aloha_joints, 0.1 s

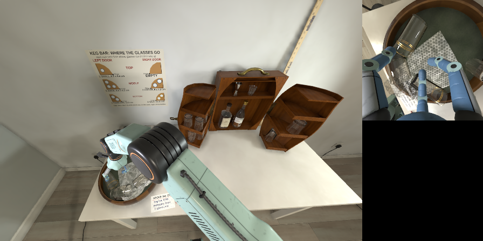R joints -50 53 73 6 42 89, 379 533 115, -2 21 -98, 73 -67 -15, 56, tips 0 -68 147, 18 10 146, -17 9 147. Torso joints 306. Base. Head -3 43. Camera 53 206 784, 73 -4 -68, -5 -100 0
[-0.881, 0.920, 1.276, 0.106, 0.736, 1.553, 0.40, 0.000, -0.068, 0.147, 0.018, 0.010, 0.146, -0.017, 0.009, 0.147, 0.306, 0.000, 0.000, 0.000, -0.050, 0.749]

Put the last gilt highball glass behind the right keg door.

[-0.920, 0.983, 1.159, 0.092, 0.796, 1.652, 0.40, 0.000, -0.069, 0.146, 0.018, 0.010, 0.146, -0.016, 0.009, 0.147, 0.306, 0.000, 0.000, 0.000, -0.050, 0.749]
